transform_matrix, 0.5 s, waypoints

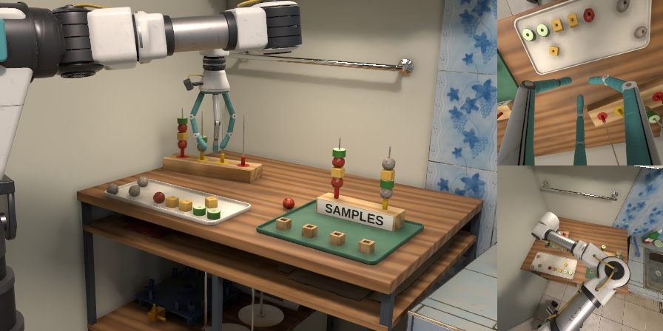R 294 -662 140, 0 -1 -100, 91 -42 1, 40, tips 0 -27 200, 23 14 199, -23 13 199. Base. Camera -1031 156 501, 79 -56 -26, -57 -82 2
matrix: 0.423 0.906 0.002 0.294 0.906 -0.423 -0.012 -0.662 -0.010 0.006 -1.000 0.140; gripper: 0.040; thumb: 0.000 -0.027 0.200; index: 0.023 0.014 0.199; middle: -0.023 0.013 0.199
base: 0.000 0.000 0.000

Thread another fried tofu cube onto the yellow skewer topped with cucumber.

matrix: 0.607 0.795 0.001 0.207 0.795 -0.607 0.000 -0.602 0.001 0.001 -1.000 0.057; gripper: 0.041
